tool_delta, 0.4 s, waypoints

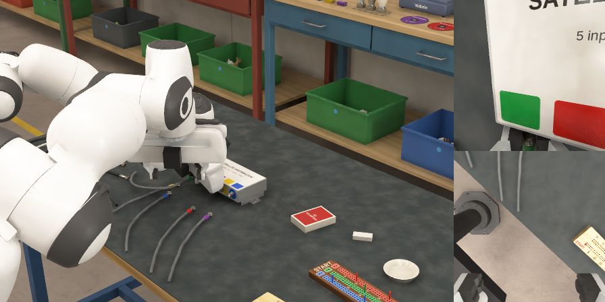R -121 699 1345, 0 99 11, 100 1 -7, 80. L -115 930 1774, -8 91 42, 60 38 -71, 11. Camera 968, -1 44 90, 100 3 0

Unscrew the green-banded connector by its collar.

R500500500 L500498502460499492496
